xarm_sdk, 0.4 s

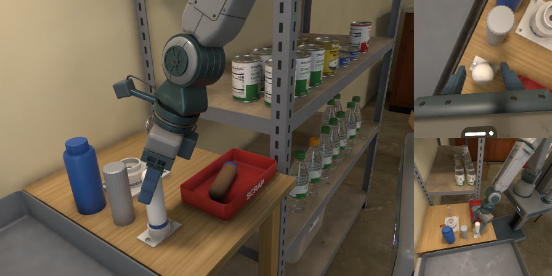R 538 195 105, 37 14 -92, 37 -93 0, 61. Base. Camera 207 571 418, 45 -78 -43, -88 -48 -6
arm.set_servo_cartesian([537.9, 194.9, 104.9, 179.8, -23.1, 22.0])
arm.set_gripper_position(472)
base.move(0.0, 0.0, 0.0)

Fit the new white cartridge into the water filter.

arm.set_servo_cartesian([545.5, 199.1, 83.3, 179.8, -23.3, 22.1])
